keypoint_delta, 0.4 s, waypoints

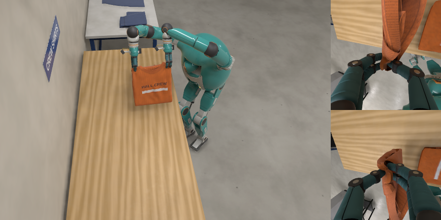R -160 1170 1492, 4 94 -35, -15 35 93, 1, tips 0 -8 142, 12 10 145, -12 10 145. L 51 1169 1538, 6 93 -36, -15 36 92, 3, tips 0 10 142, 12 -12 145, -12 -10 144. Base. Camera 2375, 2 72 70, 100 -3 0

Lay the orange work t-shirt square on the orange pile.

R501499500499502504500499496t500521488i500482491m500481491 L501499500501499496500502504t500479488i500519492m500517492 B454443500
